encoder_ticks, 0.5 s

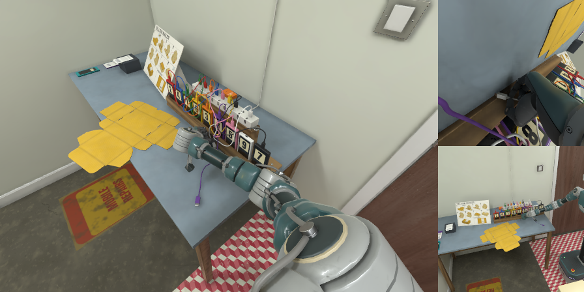R joints 32 33 -28 73 -10 -77 -22, 598 -450 832, -16 -90 -40, 87 6 -49, 0, tips 18 37 106, 19 52 108, 7 44 65, -10 40 58, -21 40 53. Torso joints 722. Base. Head -41 46. Camera 114 -57 1444, 52 -45 -72, -66 -75 0
2408,2419,1727,2873,1929,1171,1793,0,18,37,106,19,52,108,7,44,65,-10,40,58,-21,40,53,722,0,0,2048,1580,2574

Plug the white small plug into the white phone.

2415,2402,1719,2882,1918,1148,1797,0,18,42,104,20,48,106,7,45,65,-10,41,58,-21,41,52,722,0,0,2048,1579,2574
